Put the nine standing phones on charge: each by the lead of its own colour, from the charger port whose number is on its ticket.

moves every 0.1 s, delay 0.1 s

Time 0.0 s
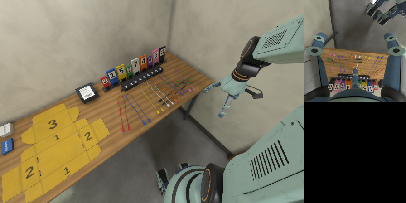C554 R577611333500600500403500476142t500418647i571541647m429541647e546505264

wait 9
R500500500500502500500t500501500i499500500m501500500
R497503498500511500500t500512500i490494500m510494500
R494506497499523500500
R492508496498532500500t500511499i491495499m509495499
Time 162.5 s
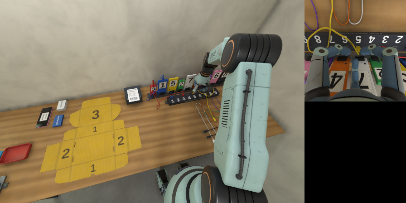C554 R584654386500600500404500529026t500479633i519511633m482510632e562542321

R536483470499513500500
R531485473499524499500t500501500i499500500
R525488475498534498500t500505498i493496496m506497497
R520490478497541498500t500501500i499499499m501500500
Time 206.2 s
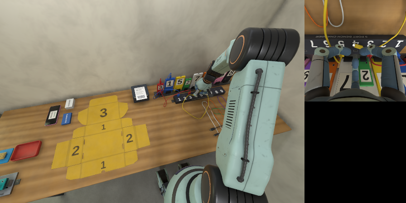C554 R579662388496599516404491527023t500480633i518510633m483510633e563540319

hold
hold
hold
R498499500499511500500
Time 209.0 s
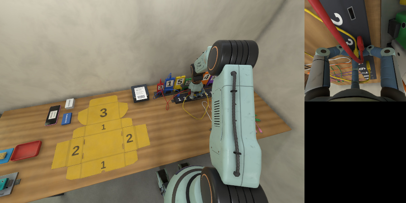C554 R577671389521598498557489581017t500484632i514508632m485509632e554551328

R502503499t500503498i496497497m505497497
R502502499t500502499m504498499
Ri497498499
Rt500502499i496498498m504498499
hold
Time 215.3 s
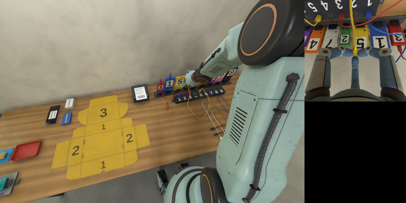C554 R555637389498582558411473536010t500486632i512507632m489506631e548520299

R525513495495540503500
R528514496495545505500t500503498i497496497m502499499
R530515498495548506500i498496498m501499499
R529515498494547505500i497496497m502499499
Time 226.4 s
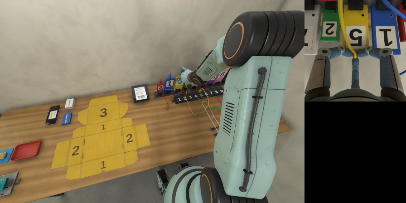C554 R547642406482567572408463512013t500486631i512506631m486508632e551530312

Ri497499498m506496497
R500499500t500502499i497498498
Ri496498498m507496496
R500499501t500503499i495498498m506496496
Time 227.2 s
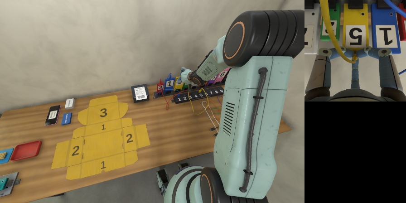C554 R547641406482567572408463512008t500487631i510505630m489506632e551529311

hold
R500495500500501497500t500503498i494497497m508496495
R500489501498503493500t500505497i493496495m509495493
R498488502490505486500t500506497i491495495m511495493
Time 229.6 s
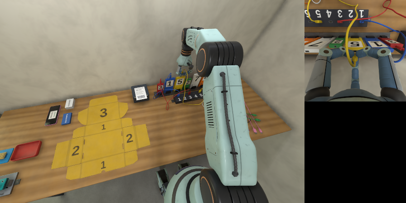C554 R548638406503599485404507528005t500489630i509505630m490506632e546556330

R500509500
R500507500
R500508500
R500509500t500506497i491495494m512495491
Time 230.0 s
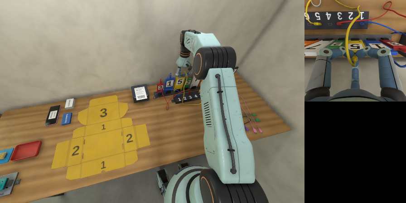C554 R548640406504599485404508529005t500489630i509504630m491506631e546559332

R500508499t500507497i489495493m513494491
Rt500508496i487495492m513494491
Rm513494492
hold
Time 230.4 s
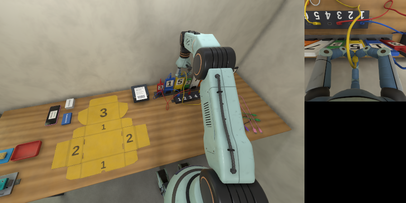C554 R547640407504599485404508529005t500489630i510503630m491506629e546559332

hold
R501504500499502500500
R501503500499503500500
R500505500
R500507500i486495491
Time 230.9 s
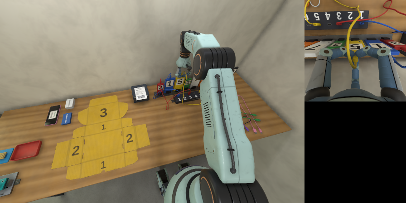C554 R547640407504599485405508531005t500490630i510503630m491506630e546559332

R500510500
R500512499
Ri487496491m512493493
Ri488496493m512492493
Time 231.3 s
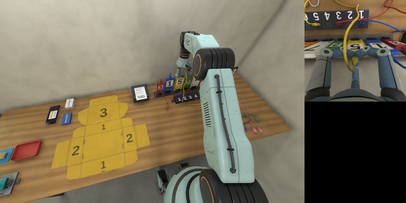C554 R547641407504599485405508531004t500490629i509503628m492506628e546560333

R500509499
hold
R500508499t500510494i486494490m515491490
R500504499t500515489i480491483m521487482
R500500500t500512492i483493487m517490487
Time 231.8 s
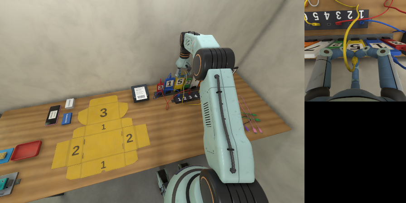C554 R547641407504599485405508531004t500490629i509502628m491506628e546560333

R500499500t500504497i494497496m506496496
R500499500t500498500i501500500m499500500
Rt500496500i502501500m498501500
Ri502502499m498501499
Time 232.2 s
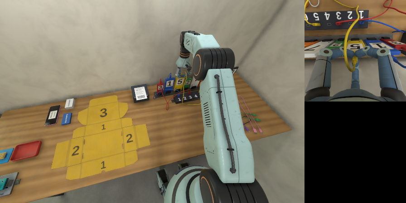C554 R547641407503599484405508531006t500488630i510503630m490506630e546560332

Ri501501499
hold
hold
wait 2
R500499500502500501500
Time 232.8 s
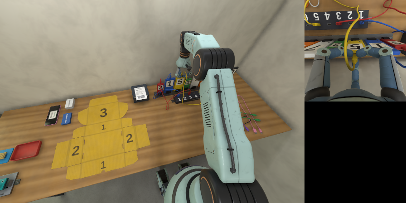C554 R547641407503599484405508531010t500486630i512504629m489507629e546560332

R500498500507498502500
R501495499511497503500
R501492498510498502500
R501489499506498501500t500499501i501502501m499501501
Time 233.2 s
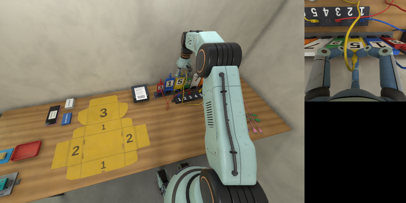C554 R548640407501600495404502529010t500486630i512504629m489507629e546549327

R500491500503499500500t500498501i502503502m498501502
R500495500502500500500t500502503i499502504m500500504
R499499500
Rt500504502i497500502m502498502
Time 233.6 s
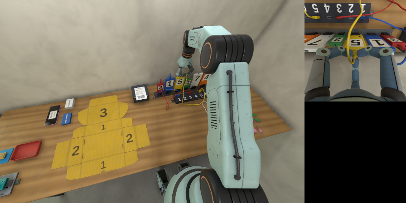C554 R548637407500600500404500528012t500486632i512506631m488508631e546546325

R500502500t500505500i496498500m503497500
R500502500t500505500i496498500m504497500
Rt500500499i499500500m501500500
R500502500t500507494i490494492m510494492
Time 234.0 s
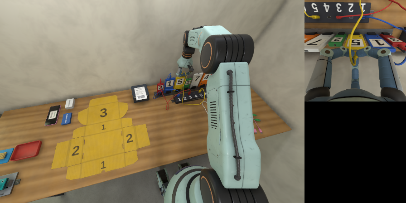C554 R548637407500600500404500528007t500489633i510506633m489506633e546546325

R500503500t500514488i481489481m520489481
Rt500519483i476486473m525485473
R500503500t500519484i476486474m525486474
R499504500t500519485
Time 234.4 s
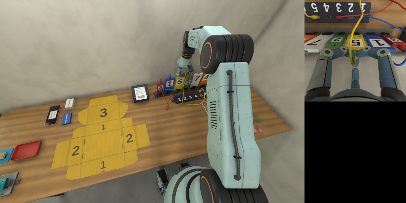C554 R548637407500600500404500528005t500490631i509506632m490506632e546546325

R499507500
R500511500
R500515500
R500517500
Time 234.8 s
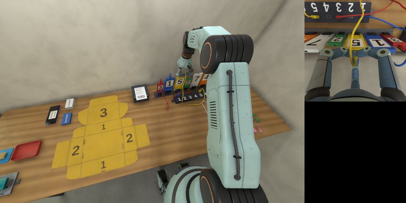C554 R548638407500600501404500528005t500490631i509506631m490506631e546547326

R500512499
R500509499t500514489i480489482m520488483
R500508500t500505497i492495495m508495495
R500507500t500499500i501500500m500500501
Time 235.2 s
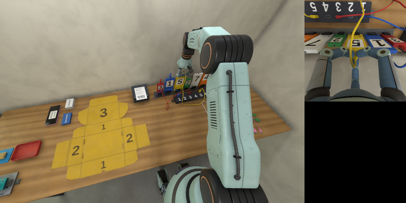C554 R548638407500600501404500528005t500490631i509505632m490506631e546547326

Rt500497500i503502500m498502500
R500505500t500494500i505503500m496503500
R500500500t500492501i507504501m494503500
R500497499t500494501i505503501m495502501
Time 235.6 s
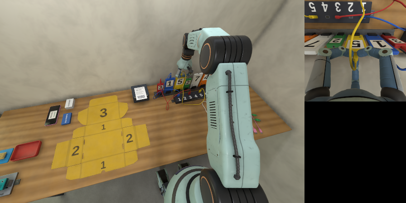C554 R547640407500600500404500528015t500484631i513508632m486509631e546547326

Rt500497501m498501501
hold
hold
R500487500
R500473500
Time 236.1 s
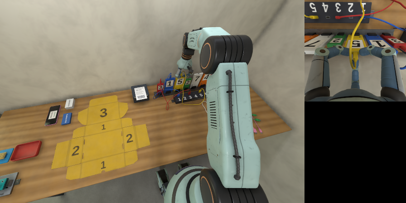C554 R548639406500600500404500528021t500481632i516509632m484510632e546546325

R500465498
R502464493
R506467480
R512471467499500500500
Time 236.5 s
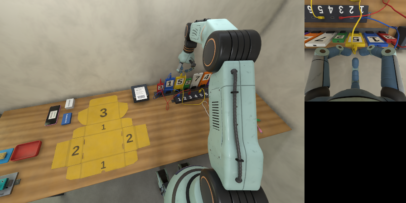C554 R549623402500600500404500528021t500481632i516510632m484510632e547538319

R522478460499505500500
R532488460498511499500
R541502469498517499500
R549512478497522498500
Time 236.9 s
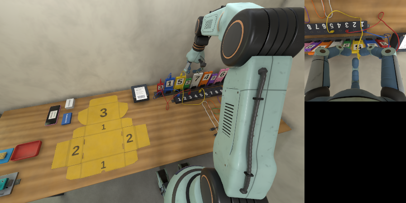C554 R559617388501600499408501538021t500481632i516510632m484510632e551526307

R552517483497525498500
R552518485497526497500
R553518484498526497500
R552518484499526497500
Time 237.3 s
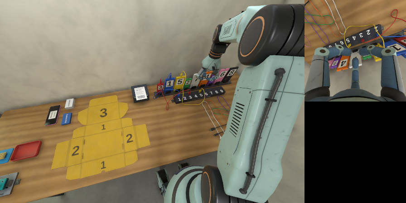C554 R581624380503600495428505570021t500481632i516510632m484510632e560527308

R552518485499526497500
R553518485499526496500
R551518485500525496500
R551518484501525496500
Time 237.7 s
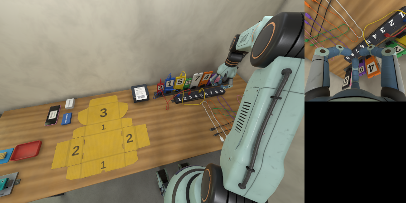C554 R607633372504600492465509593021t500481632i516510632m484510632e570531309

R552518484501524496500
R552518484501524496500
R551517485501524496500
R552518484502524496500
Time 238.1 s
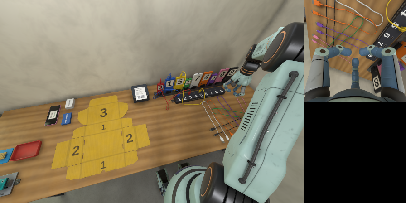C554 R627639367506599492497508600021t500481632i516510632m484510632e581537310

R552518484503524495500
R552518484503524495500
R551518484503523495500
R551518485504522495500
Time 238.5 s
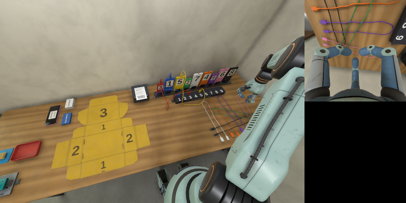C554 R653648359510599493538503593021t500481632i516510632m484510632e594545309

R551518485505522494500
R549519485504521494500
R539527488504517495500
R528535491503512496500
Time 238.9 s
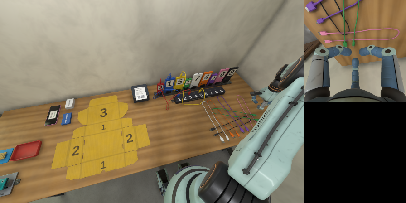C554 R673658353515599495564494577021t500481632i516510632m484510632e605555307

R514536495
R504532499501502499500
R500518501
R499506500
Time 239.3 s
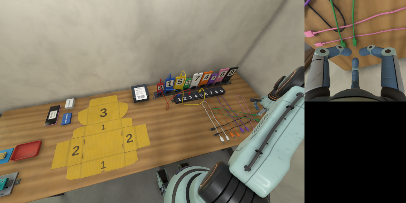C554 R677670352517599496568491573021t500481632i516510632m484510632e609563308

hold
hold
hold
hold
R499509500500497500500
